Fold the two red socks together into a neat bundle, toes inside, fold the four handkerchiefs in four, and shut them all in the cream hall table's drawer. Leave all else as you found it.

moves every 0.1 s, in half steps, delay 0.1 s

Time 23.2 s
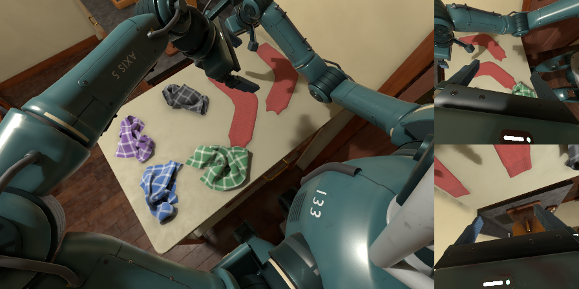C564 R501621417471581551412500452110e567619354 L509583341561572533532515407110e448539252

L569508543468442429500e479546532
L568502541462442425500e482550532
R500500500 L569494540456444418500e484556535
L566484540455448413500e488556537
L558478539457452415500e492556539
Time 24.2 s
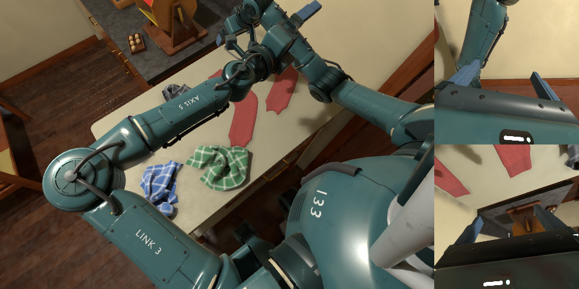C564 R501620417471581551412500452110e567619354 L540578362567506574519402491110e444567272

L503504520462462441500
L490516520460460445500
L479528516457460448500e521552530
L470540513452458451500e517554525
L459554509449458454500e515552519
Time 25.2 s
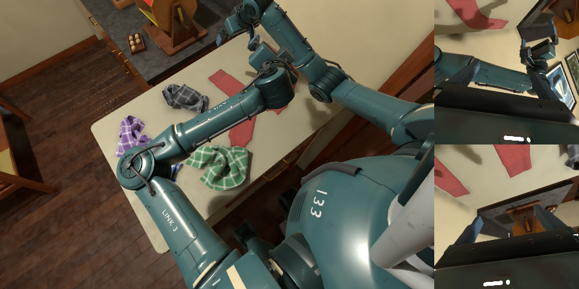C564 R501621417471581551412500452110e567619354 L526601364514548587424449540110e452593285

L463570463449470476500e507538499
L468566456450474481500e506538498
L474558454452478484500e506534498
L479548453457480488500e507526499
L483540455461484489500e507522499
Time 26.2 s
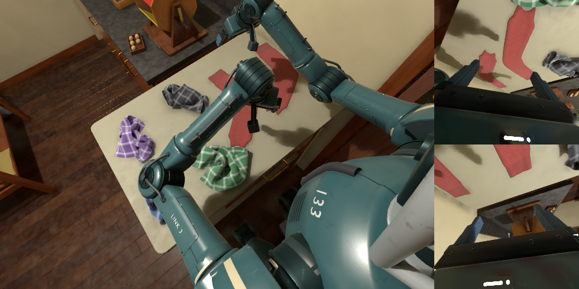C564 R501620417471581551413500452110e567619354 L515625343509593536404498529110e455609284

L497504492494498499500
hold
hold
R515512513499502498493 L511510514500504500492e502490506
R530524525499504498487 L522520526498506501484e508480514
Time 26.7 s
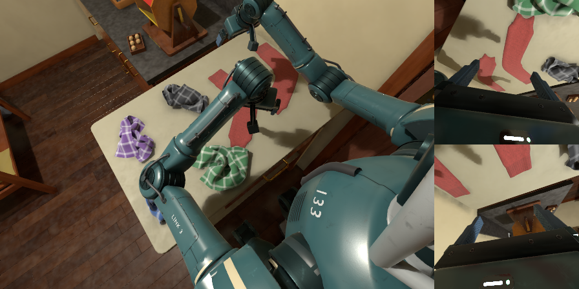C564 R501621418472581551412500452110e567619354 L514626342510594533404500528110e455610284

R537530532497504500500 L526524530498508501500e515486516
R536528533497504500493 L526524530500508500490
R535528531498504497500 L526526530500508500500
R536530530498504497494 L526526530498508501493
R537530532497504500500 L525524532498508501500
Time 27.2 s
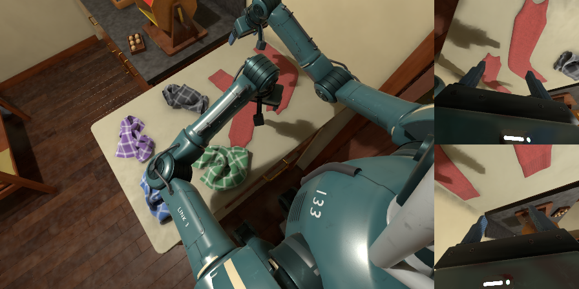C564 R510628426475583550411500455086e572621356 L521633350511595531406500535082e460608288

R537528532497504500493 L525524529500506500492
R533528530496504498500 L525524529500506500500
R533528530496504498493 L525524529500508500492
R536528530499504498500 L525524532498508501500
R537528532499504498494 L526526530498508501495
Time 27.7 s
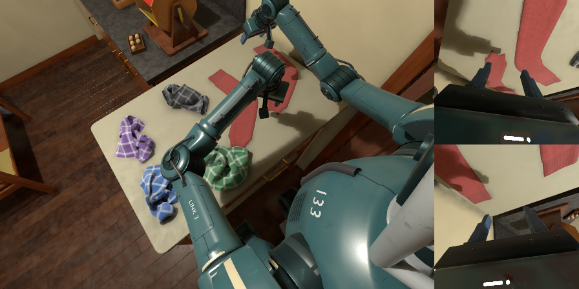C564 R520636435478585548409500458070e577622357 L528640358513595529409500541064e467609292

R537528532497504500500 L525526529
R535528531497504500493 L522528528500504500497
R535528529498504497500 L521530527
R535528529498504497496 L520532525
R531534527 L520534525
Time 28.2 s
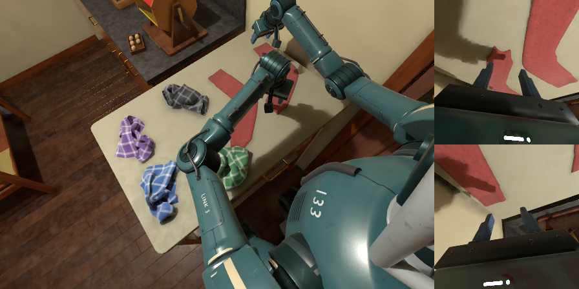C564 R530644443481586547408500462053e580621358 L534648366514595527411500545056e476610296

R526538523498502501500 L520534525501500502495
R523544520 L520532525
R520546520500500500495 L520532525500500500497
R519548518 L520532525
R518544516 L518532524
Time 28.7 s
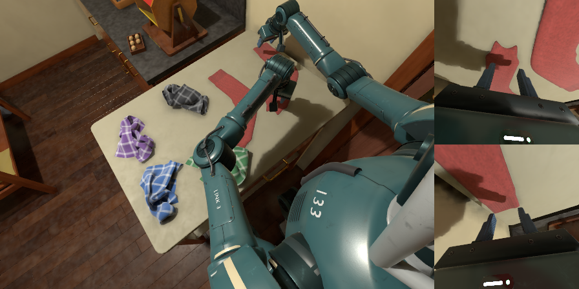C564 R536655449481587546407500463048e582621359 L540657373513595527410500545048e486612298

R512528509 L511520514
hold
R500498500
hold
R500502500
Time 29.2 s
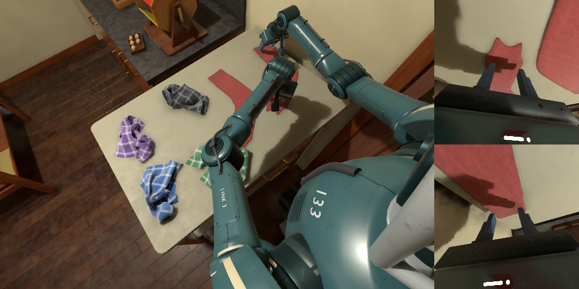C564 R538660451481587546407500463048e582621359 L542660376513595528410500545048e491612299

R500504500 L502504499
R500508500 L502508499
R500510500 L502510499
R500510500 L500510500
R500510500 L499510498
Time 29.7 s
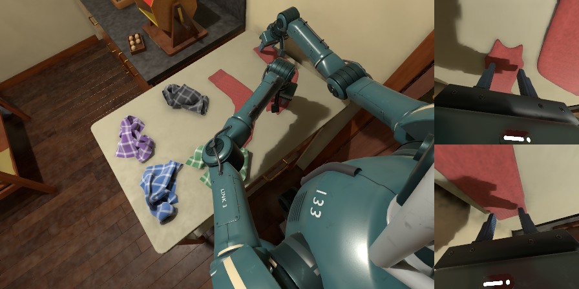C564 R538662451481587546407500463048e582621359 L542662376513595528410500545048e491613299

R500510500 L500512497
R499510498 L502512499
R499508498 L500510500
R500508500 L499508498
R500508500 L499508498
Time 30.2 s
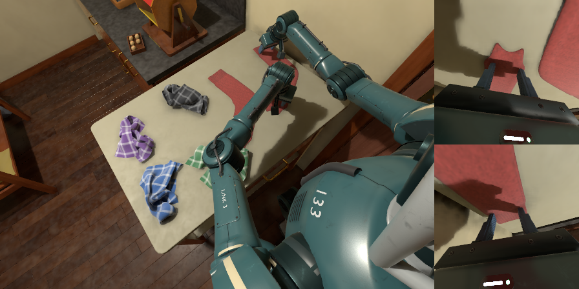C564 R538664451481587547407500463048e582622358 L542665375513595528410500545048e491615298

R500506500 L502506499
R500500500 L500498500
hold
hold
hold
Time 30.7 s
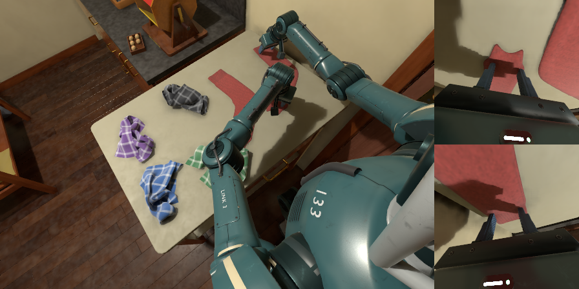C564 R538664451481587547407500463048e582622358 L542665375513595528410500544048e491615298

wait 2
R500502500 L501502502
R500504500 L501504502
R500506500 L500506500
R500506500 L500506500
R500508500 L500508500
L500508500
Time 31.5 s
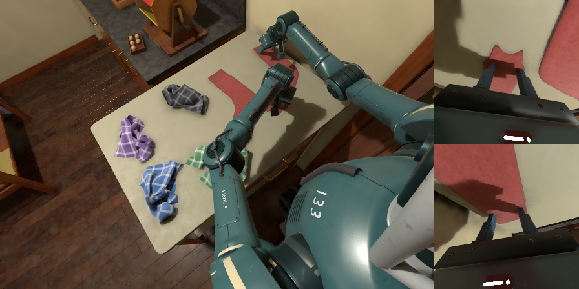C564 R538664451481586547407500463048e582622358 L542666375513595528410500544048e491615298

R500510500500500500493 L500510500500500500494
L500508500
hold
hold
R500510500497500500496 L497508502498500501496
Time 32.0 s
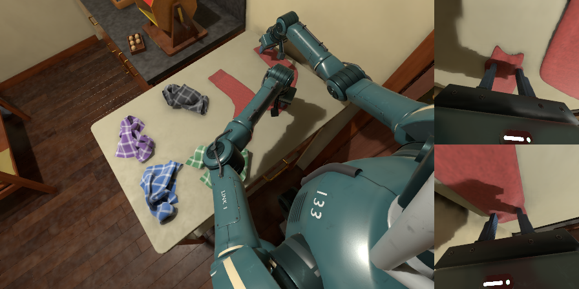C564 R538664451481586547407500463041e582623358 L542666375514595528411500545042e491616298

hold
hold
hold
R500510500499500498495 L496508501501500502494
hold
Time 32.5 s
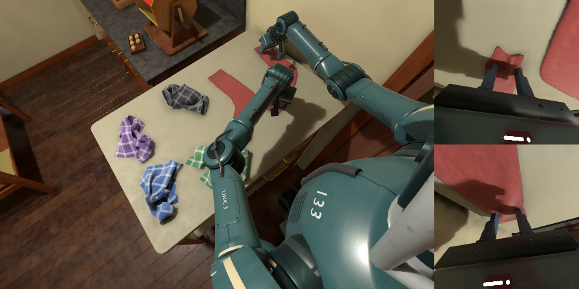C564 R538664451481586547407500463033e582622358 L542666375514595528411500545033e491616298

hold
hold
R500512500498500501495 L498508501498500501496
hold
hold
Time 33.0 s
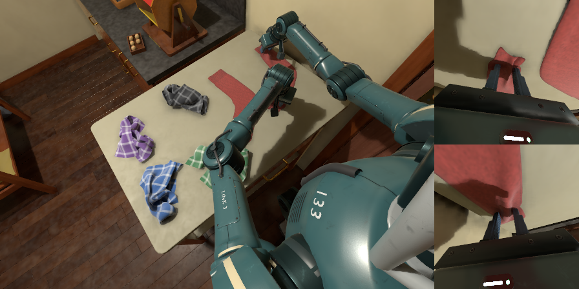C564 R538664451481586547407500463028e582622358 L542666375514595528411500545028e491616298

R502510499499500498500
R502510499499500498495 L497508502500498500494
hold
hold
R501512502
R501512502497500500495 L497508500500500503496
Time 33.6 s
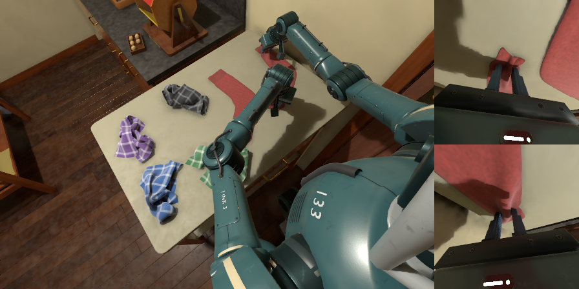C564 R538664451481586547407500463023e582623358 L542666375514595528410500544022e491616298

hold
R500510500
hold
R500510500499500498495 L497508502498500501495
hold
R502512499
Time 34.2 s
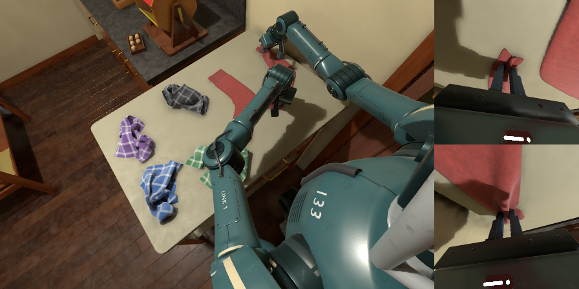C564 R538664451481586547407500463013e582622358 L542666375514595528411500545014e491616298

hold
R502512499500500500496 L497508500500500500496
hold
R500512500497502500500
hold
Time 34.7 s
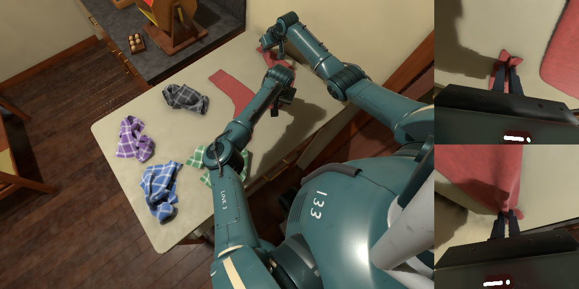C564 R538664451481586548407500463009e582623358 L542666375514595528411500545010e491616298

R502512499499500498497 L498510501498500501497
hold
R501510502497500500503 L498508501498500501503
R500512500497500500500
R502512499499500498495 L498508501500498500495
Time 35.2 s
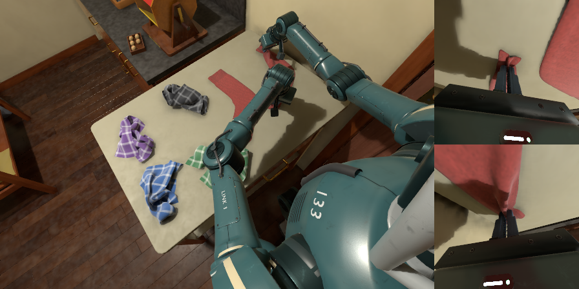C564 R538664451481586547407500463005e582622358 L542666375513595528411499545006e491616298

hold
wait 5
L498510501
R500510500
hold
hold
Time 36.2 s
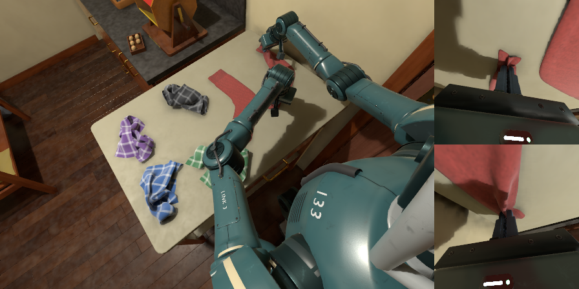C564 R538664451482586547407500463003e582622358 L542666375513595529410499544003e491616298

R499494498 L497496500
R496478495 L495482496
R489466493500498500500 L494470495
R485464491 L492466493
R480468488500498500500 L490470490500498500500
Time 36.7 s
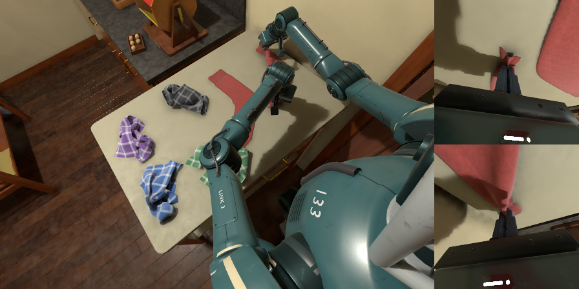C564 R537659450481586547407500462003e582622358 L541661374513595528410499544003e489615298

R478474484 L485474487
R476474483500496500500 L483474485500498500500
R474476482 L482474484499496498500
R472482481 L482480484
R470486481500496500500 L481484482500498500500
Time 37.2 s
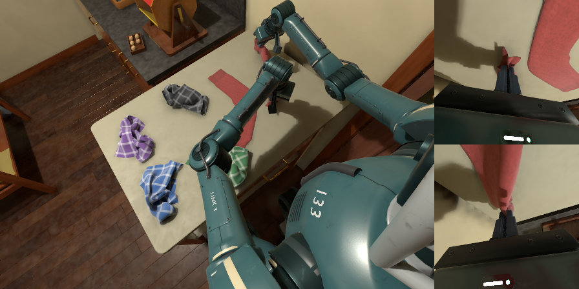C564 R530652445480586546408500460003e580622358 L537654370513595528409500542003e483613297

R470490478 L478486479500496500500
R467490477500496500500 L477488477500496500500
R468492479500496500500 L477492477500496500500
R468492479500496500500 L476492478498496501500
R470492478 L476492478498496501500
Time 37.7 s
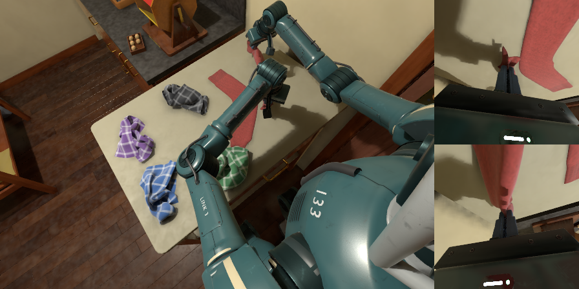C564 R522649440479586546410500457003e577623357 L531651364512595529408500539003e475614294

R469494476500496500500 L477492477
R467496477 L477496477500496500500e471502485
R467502477498496501500 L477500477e469502483
R467502477500496500500 L474504477500496500500
R469502476500496500500 L474504477
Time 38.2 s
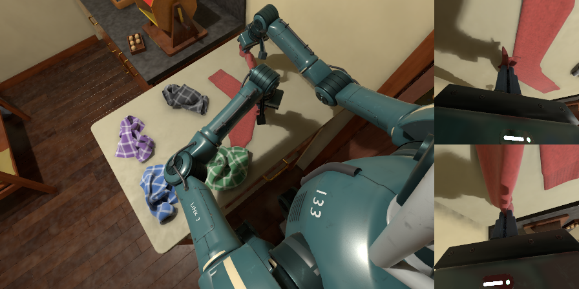C564 R513649433477587545411500454003e573624355 L525649358511595529407500536003e468615290

R467502477500496500500 L474502477500496500500
R467504477500496500500 L476502476500496500500
R467504477500496500500 L476504476500496500500
R469504476500496500500 L476504478498496501500
R470506478500496500500 L476508478498496501500
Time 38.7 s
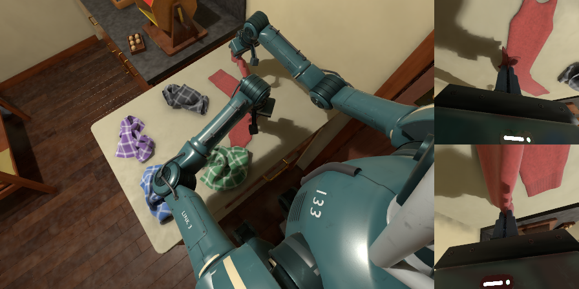C564 R505649427476586544413500451003e569625352 L518650352510595530406500533003e461617285

R470510478500496500500 L478512479500496500500
R470514478500496500500 L478516479500496500500
R471516479 L477516480500496500500
R470516481500496500500 L480516480
R470516481 L480516480500496500500
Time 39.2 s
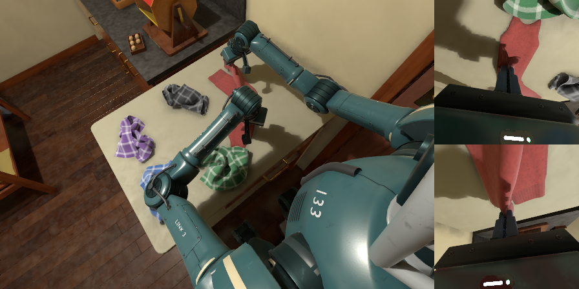C564 R497652421475586543414500449003e565626350 L512654346509595530404500530003e455620279

R471518479500496500500 L480520480
R474522480 L482524484
R476526483500498500500 L483526485500496500500
R476528483500496500500 L485526487
R481528485 L486528488
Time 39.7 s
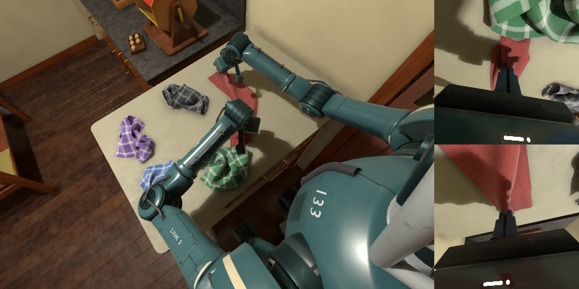C564 R489658416474587543415500447003e561627347 L507660342508595530404500527003e451624272

R483528488 L488526491
R489520493 L494518495500498500500
hold
hold
hold
hold
